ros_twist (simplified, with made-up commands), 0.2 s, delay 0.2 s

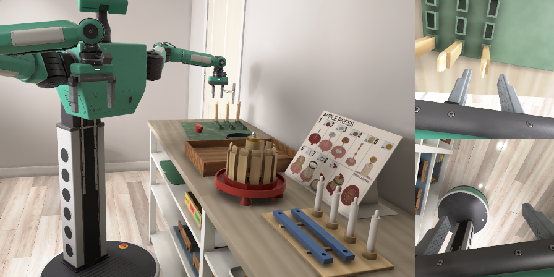R 463 -327 322, 0 0 -100, 0 -100 0, 110. L -30 896 179, 1 0 -100, -65 -76 0, 40. Base. Camera 1413 -971 530, -61 75 -26, 77 64 5

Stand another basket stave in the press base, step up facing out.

right_twist: {linear: {x: 0.000, y: 0.000, z: 0.000}, angular: {x: 0.00, y: 0.00, z: 0.00}}
right_gripper: {position: 0.110}
left_twist: {linear: {x: 0.005, y: -0.004, z: -0.055}, angular: {x: 0.03, y: -0.02, z: 0.00}}
left_gripper: {position: 0.040}
cmd_vel: {linear: {x: 0.000, y: 0.000}, angular: {z: 0.00}}
